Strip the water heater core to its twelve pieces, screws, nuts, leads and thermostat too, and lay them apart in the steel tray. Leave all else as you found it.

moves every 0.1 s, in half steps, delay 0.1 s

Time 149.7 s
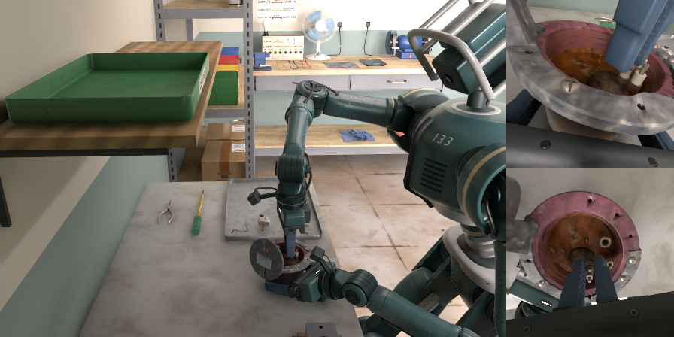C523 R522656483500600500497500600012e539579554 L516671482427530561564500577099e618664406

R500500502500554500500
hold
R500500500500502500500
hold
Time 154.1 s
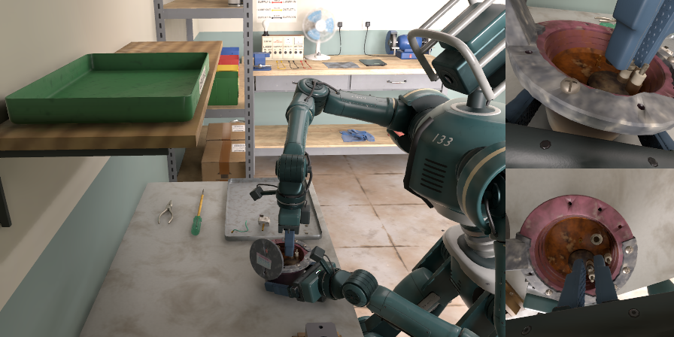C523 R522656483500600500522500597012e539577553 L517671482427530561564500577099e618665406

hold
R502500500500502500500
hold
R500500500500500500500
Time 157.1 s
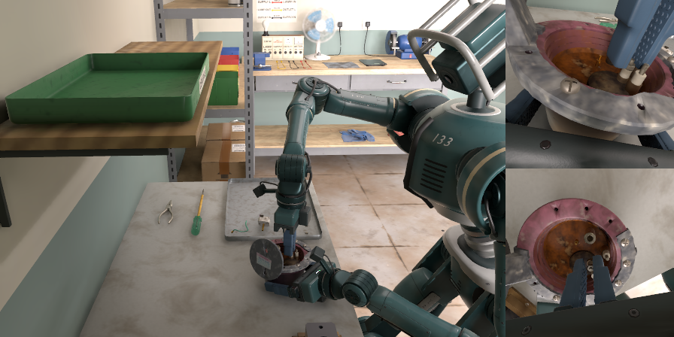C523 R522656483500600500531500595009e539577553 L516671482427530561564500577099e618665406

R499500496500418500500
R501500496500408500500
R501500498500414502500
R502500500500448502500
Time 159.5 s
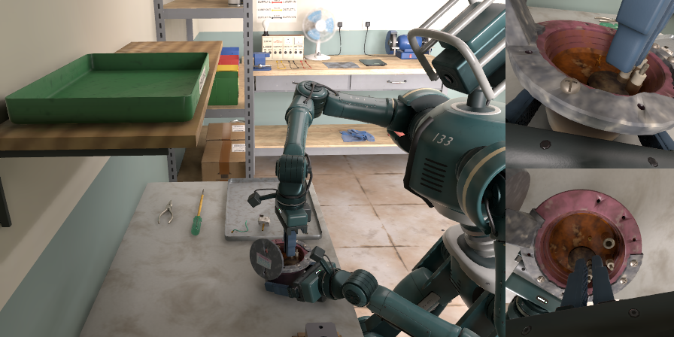C523 R522656483500600500471500596008e539579553 L517671482427530561564500577099e618664406

R500500500
hold
hold
R500500502500514500505
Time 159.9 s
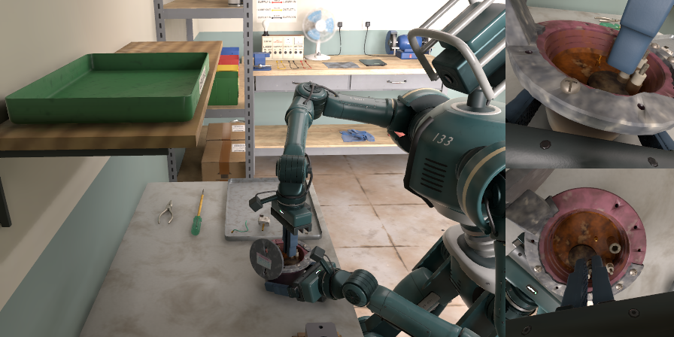C523 R522656482500600500456500590007e538580553 L517671483427530561564500577099e618664406

R500500502500532500500
R500500502500558500500
R499500502500582500500
R500498502500592500500e504484499
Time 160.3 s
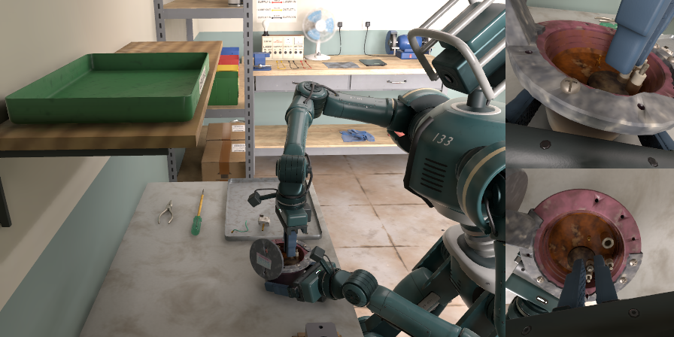C523 R522656483500600500497500600012e539579554 L517671482427530561564500577099e618664406

R500498502500586500500
R500500502500552500500
R500500500500518500500
hold
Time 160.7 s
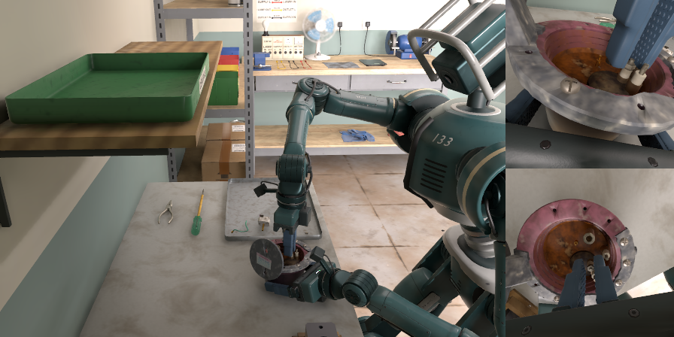C523 R522656483500600500537500593012e539577553 L517671482427530561564500577099e618665406

hold
R500500500500486500494
R500500498500468500500
R500500498500442500500
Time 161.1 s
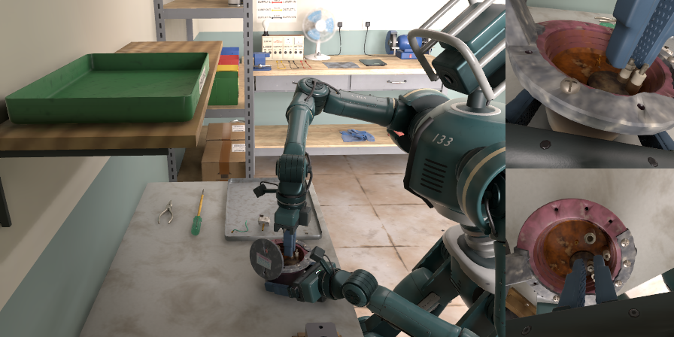C523 R522656483500600500527500596008e539578553 L517671482427530561564500577099e618665406

R501500496500418500500
R501500498500408500500
R501500498500414500500e500502500
R502500500500446500500
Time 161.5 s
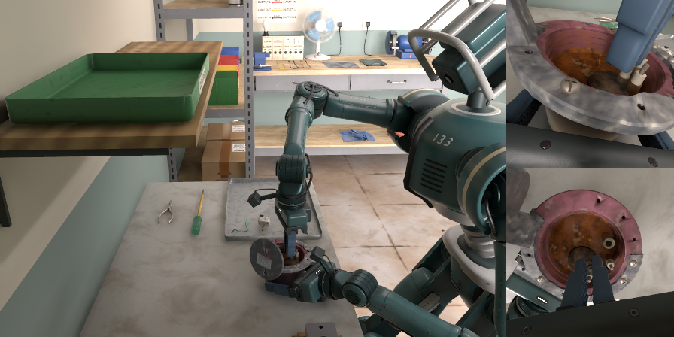C523 R522656483500600500464500593008e539579553 L517671482427530561564500577099e618665406

R500500500
hold
hold
R500500502500514500505
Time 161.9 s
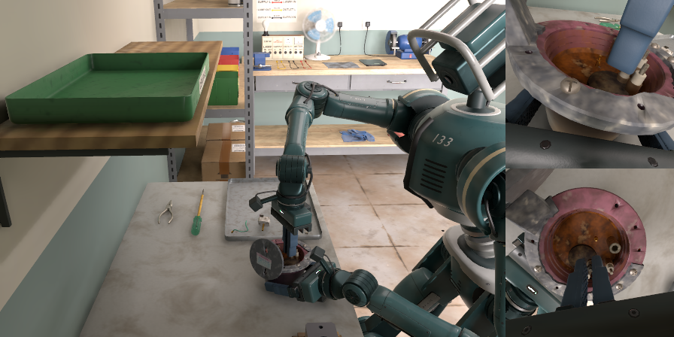C523 R522656482500600500456500590008e539579553 L517671483427530561564500577099e618665406

R500500502500532500500
R500500502500558500500
R499500502500582500500
R500500502500592500500
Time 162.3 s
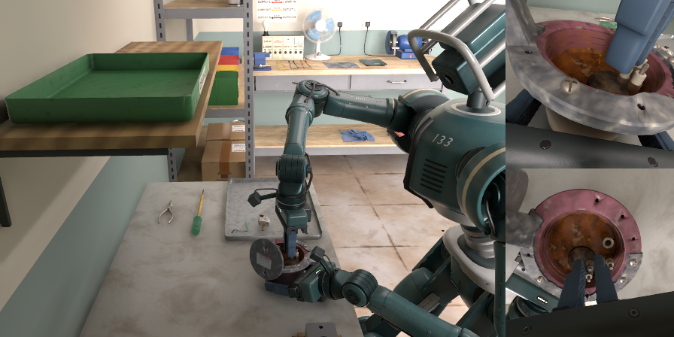C523 R522656483500600500489500599013e539579553 L517671482427530561564500577099e618665406

R501500504500586500500
R500498502500552500500
R500498500500518500500
hold
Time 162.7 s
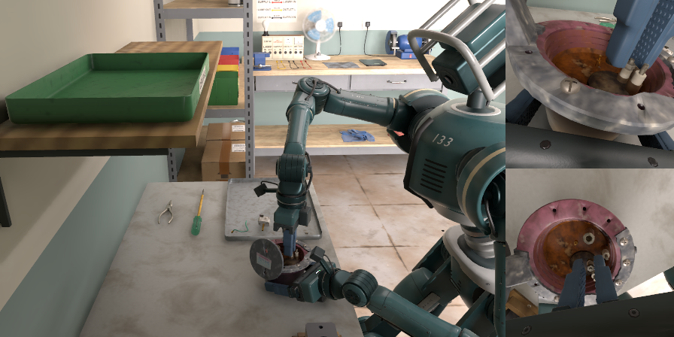C523 R522656483499600500538500593013e539577553 L517671482427530561564500577099e618665406

hold
R500500500500484500494
R500500498500468500500
R500500498500442500500
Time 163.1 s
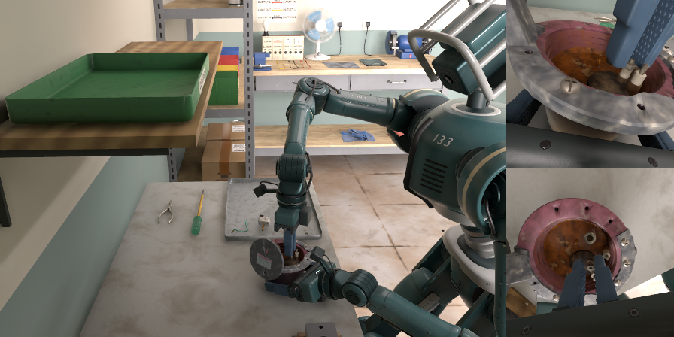C523 R522656483500600500530500595009e539577553 L517671482427530561564500577099e618665406

R500500498500418500500
R500500498500408500500
R500500498500414500497
R500500498500448500500
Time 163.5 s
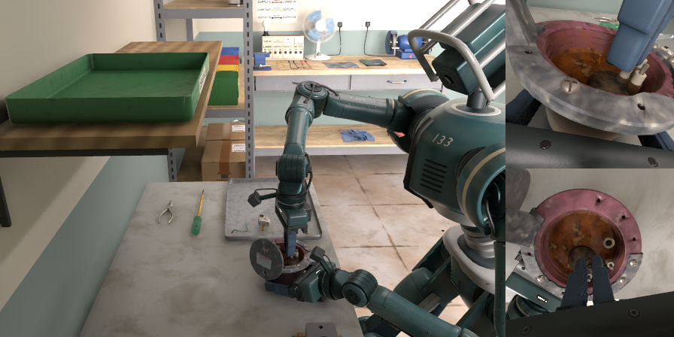C523 R522656483500600500464500593007e539580554 L517671482427530561564500577099e618665406

R500500500500482500500
hold
hold
R500500500500514500505
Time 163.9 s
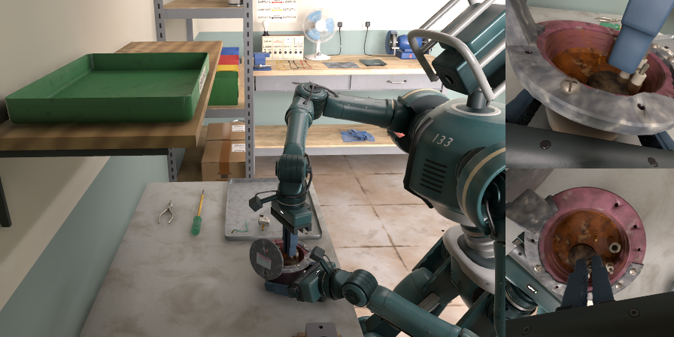C523 R522656482500600500456500590007e539580554 L516671482426530561564500577099e618665406

R500500502500532500500
R500500502500558500500
R499500504500582500500e503482495
R501500504500592500500
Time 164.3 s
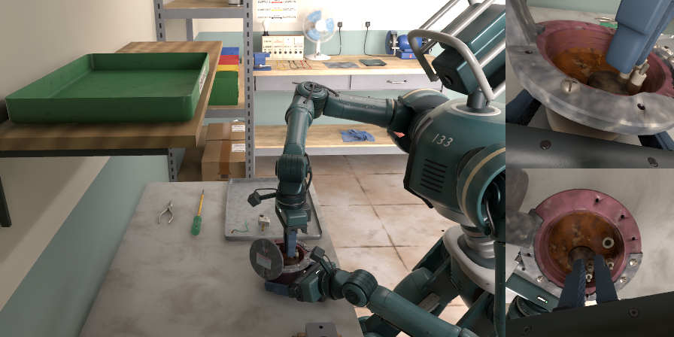C523 R522656483500600500497500600012e539578553 L516671482427530561564500577099e618665406

R500500502500586500500
R500500500500552500500
R500500500500518500500
hold
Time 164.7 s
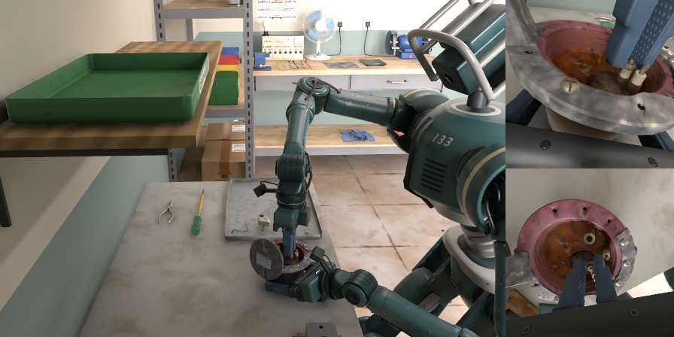C523 R522656483500600500537500593012e539577553 L516671482427530561564500577099e618665406

hold
R500500500500486500494
R500500498500468500500
R500500498500442500500
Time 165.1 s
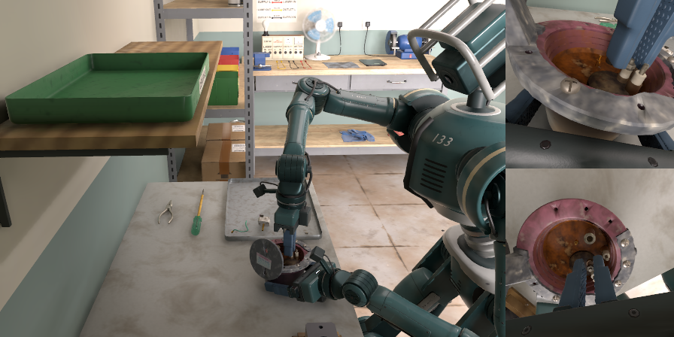C523 R522656483500600500531500595009e539577553 L517671482427530561564500577099e618665406

R501498496500418500500
R501498496500408500500
R501500498500414500500
R500500500500448500500
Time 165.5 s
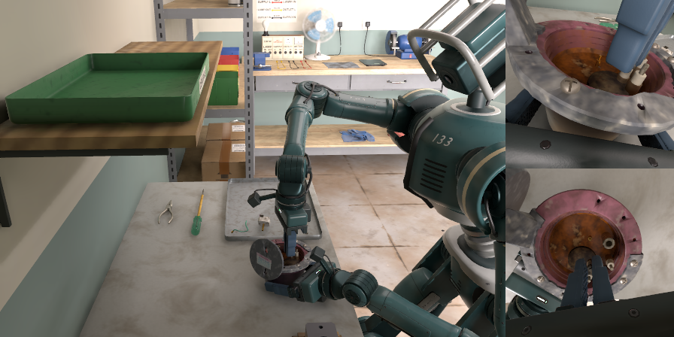C523 R522656483500600500471500596008e539579553 L517671482427530561564500577099e618665406

R500500500500482500500
hold
hold
R500500502500514500505
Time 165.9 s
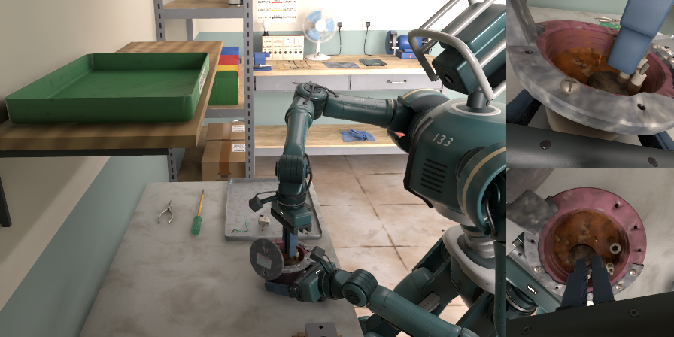C523 R522656482500600500456500590008e539580553 L517671483427530561564500577099e618665406

R500500502500532500500
R500500502500558500500
R499498502500582500500
R500498502500592500500
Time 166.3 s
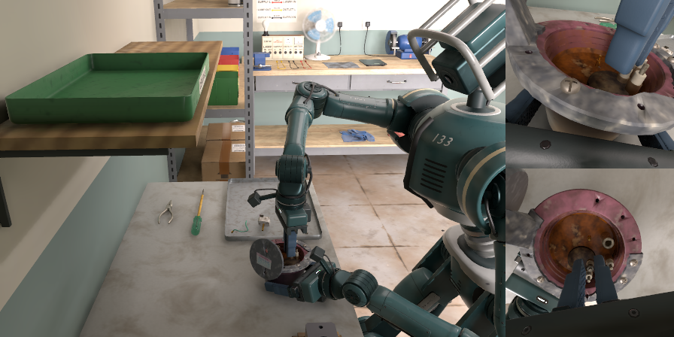C523 R522656483500600500488500599013e539580554 L517671482427530561564500577099e618665406

R500500502500586500500e503482497
R500500502500554500500
hold
hold
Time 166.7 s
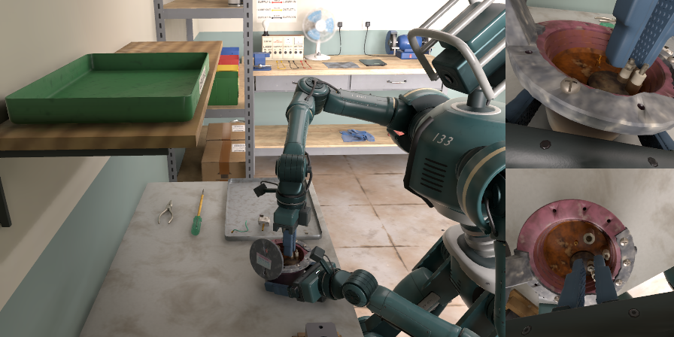C523 R522656483500600500538500593013e539577553 L516671482427530561564500577099e618664406

hold
R500500500500486500494
R500500498500468500500
R500500498500442500500
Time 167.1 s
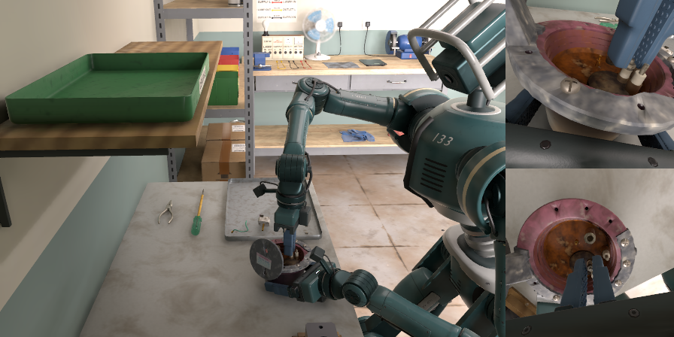C523 R522656483500600500531500595008e539577553 L516671482427530561564500577099e618664406

R500500498500418500500
R501500498500408500500
R501500498500414500497
R501500498500448500500
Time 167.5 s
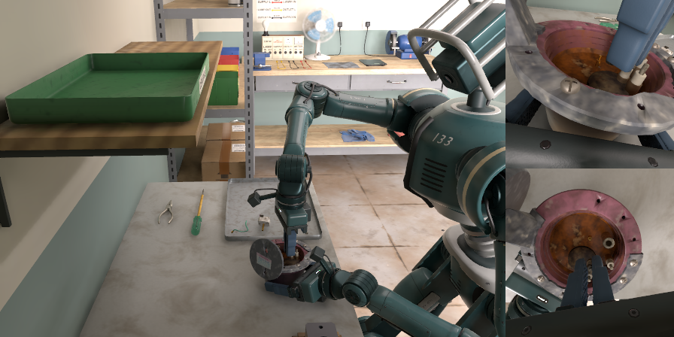C523 R522656483500600500471500596008e539579553 L517671482427530561564500577099e618664406

R500500500500482500500
hold
hold
R500500502500516500505
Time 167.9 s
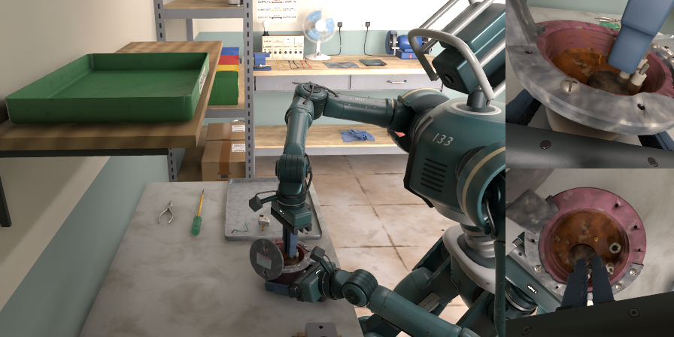C523 R522656482500600500456500590007e538580554 L517671482427530561564500577099e618664406

R500500502500532500500
R499500502500558500500
R499500502500582500500
R500500502500592500500e503484497
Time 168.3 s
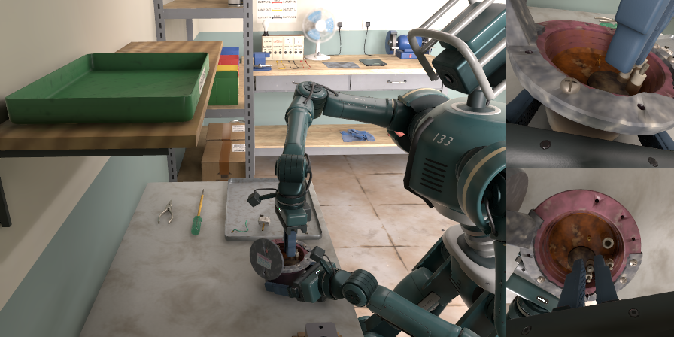C523 R522656483500600500489500599012e539580554 L517671482427530561564500577099e618664406

R502500501500586500500
R500500502500554500500
hold
hold
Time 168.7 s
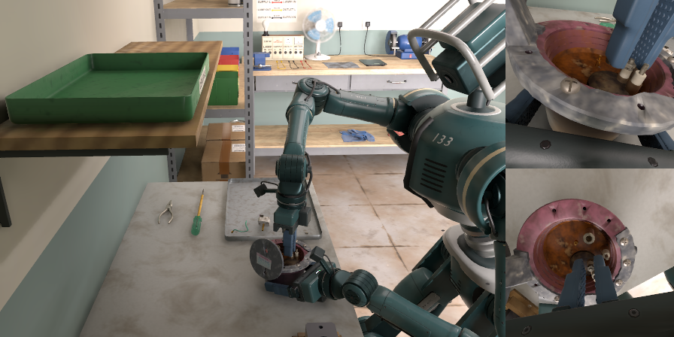C523 R522656483500600500538500593012e539577553 L517671482427530561564500577099e618665406

hold
R500500500500486500494
R500500498500468500500
R500500498500442500500
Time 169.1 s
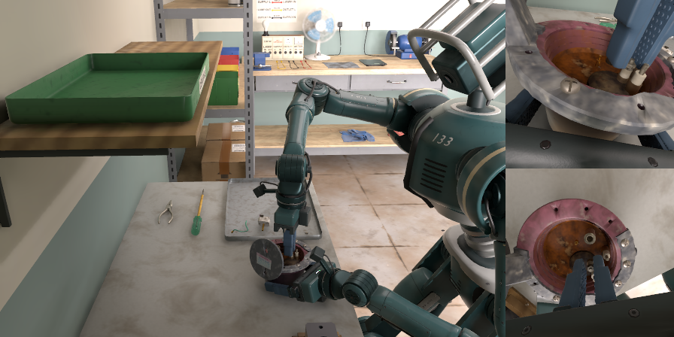C523 R522656483500600500531500595009e539577553 L517671482427530561564500577099e618665406

R501500496500418500500
R501500498500408500500
R501500498500414502500
R502500500500448502500
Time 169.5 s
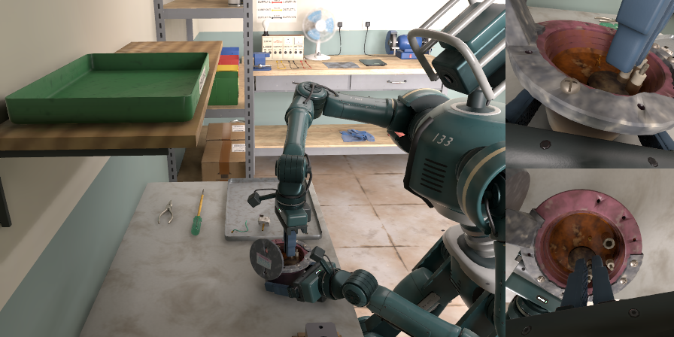C523 R522656483500600500464500593008e538580554 L517671482427530561564500577099e618665406

R500500500500482500500
hold
hold
R500500502500514500505
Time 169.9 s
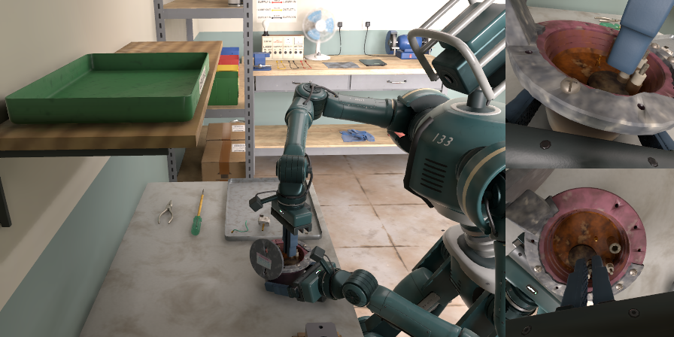C523 R522656482500600500456500590008e538581554 L517671482427530561564500577099e618665406

R500500502500532500500
R499500502500558500500e503484495
R499500502500582500500
R500498502500592500500
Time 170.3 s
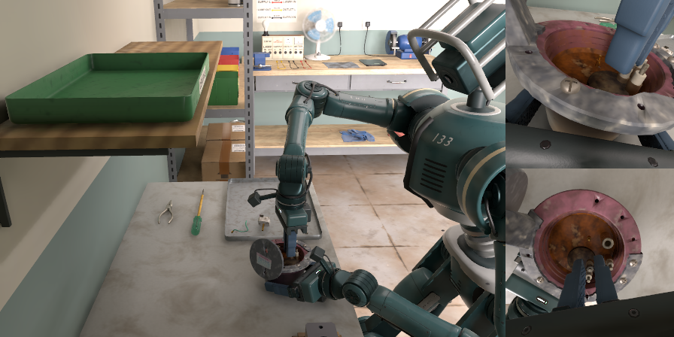C523 R521656483499600500488500599013e539579554 L517671482427530561564500577099e618665406

R503500503500586498500
R500500502500552500500
R500500500500518500500
hold
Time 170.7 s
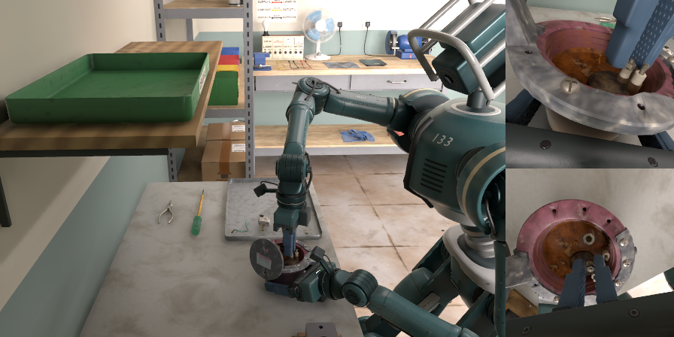C523 R522656483499600500537500593013e539577553 L517671482427530561564500577099e618665406

hold
R500498500500486500494
R500498500500468500500
R500500498500442500500
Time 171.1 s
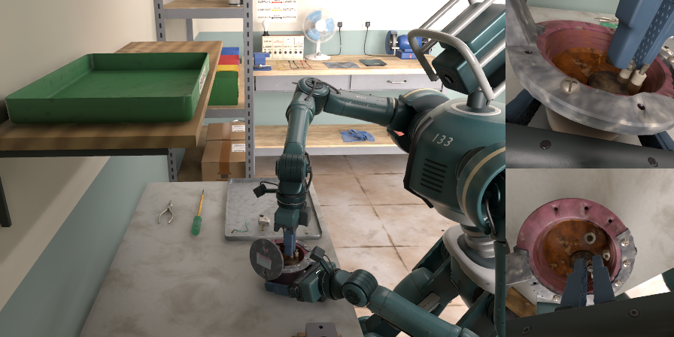C523 R522656483500600500527500596008e539577553 L517671482427530561564500577099e618665406

R499500496500418500500
R499500496500408500500
R500500498500414502497
R500500498500446502500
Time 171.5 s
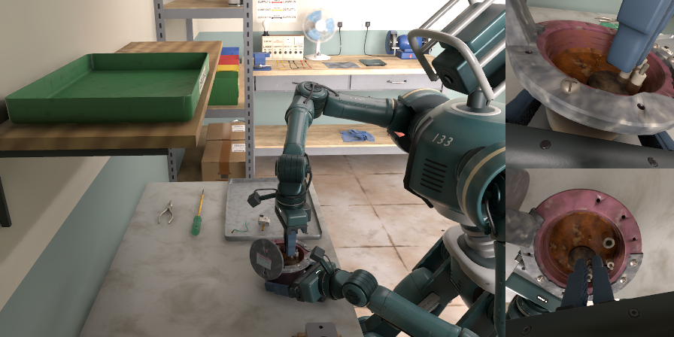C523 R522656483500600500471500596008e539580553 L516671482427530561564500577099e618665406

R500500500500482500500
hold
hold
R500500502500514500505
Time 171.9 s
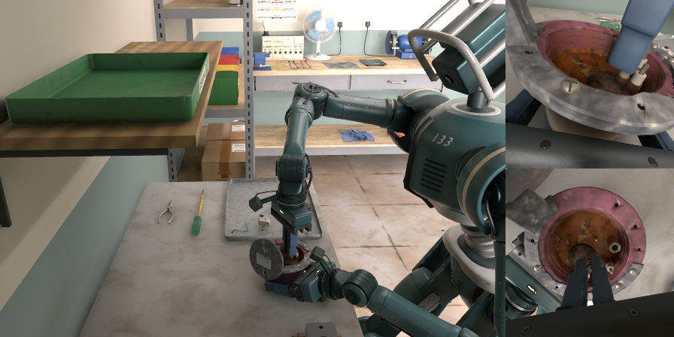C523 R522656482500600500456500590007e538580553 L516671482426530561564500577099e618665406

R500500502500532500500
R499500502500558500500
R499500502500582500500
R501500504500592500500e503482497
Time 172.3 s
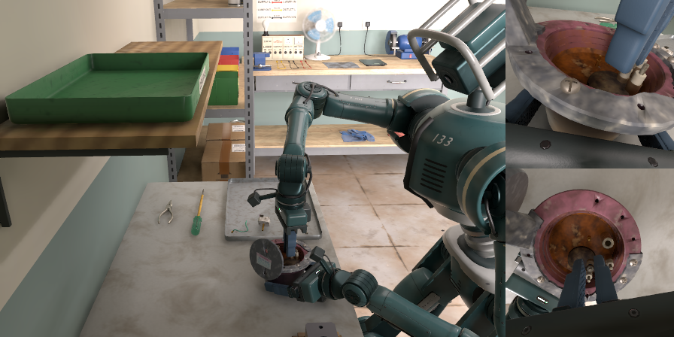C523 R521656483500600500488500599012e539580554 L516671482427530561564500577099e618665406

R503500503500586500500
R502500501500554500500
hold
hold
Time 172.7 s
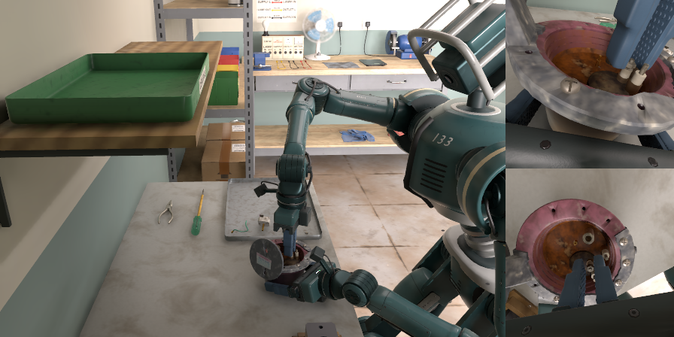C523 R522656484500600500538500592012e539577553 L516671482427530561564500577099e618665406

hold
R500500498500486500494
R500500498500468500500
R500498498500442500500
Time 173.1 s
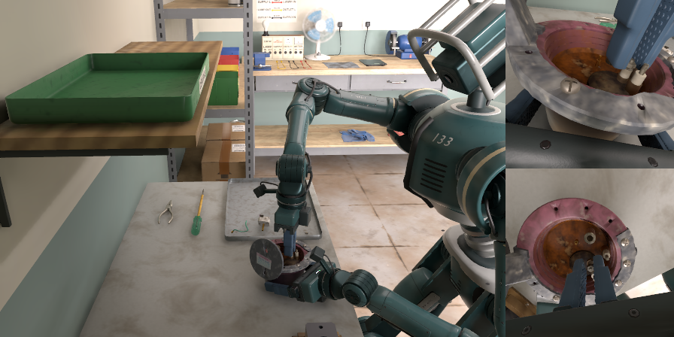C523 R522656483500600500527500596009e539577553 L516671482427530561564500577099e618665406

R500498498500418500500
R500500498500408500500
R500500498500414500500
R500500498500448500500
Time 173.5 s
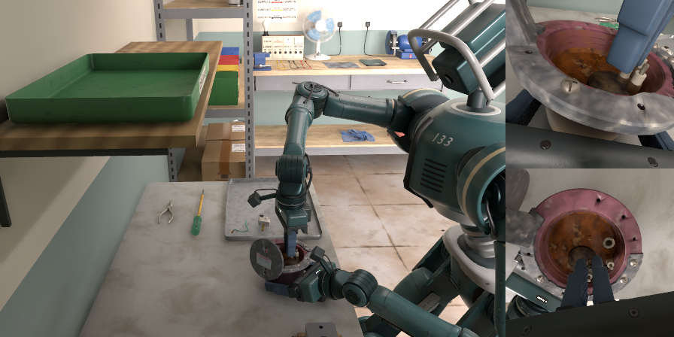C523 R522656483500600500464500593008e538580554 L517671482427530561564500577099e618665406

R500500500500482500500
hold
hold
R500500500500514502505
